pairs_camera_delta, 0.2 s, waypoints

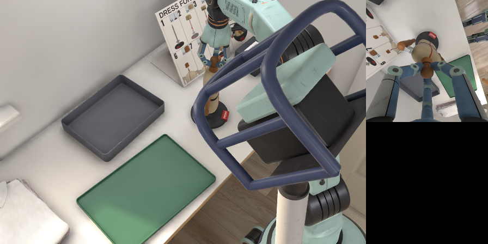R 99 -193 1368, -1 62 78, -24 76 -61, 19, tips 0 -17 146, 15 8 146, -14 10 146. Base. Camera 1218, 1 -62 -78

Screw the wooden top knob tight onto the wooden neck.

position x=+0 y=+0 z=+0 rotation rx=-0.1 ry=+16.7 rz=+21.0 grip=-15 thumb thumb_x=+0 thumb_y=+18 thumb_z=-10 index index_x=-25 index_y=-14 index_z=-17 middle middle_x=+24 middle_y=-15 middle_z=-16
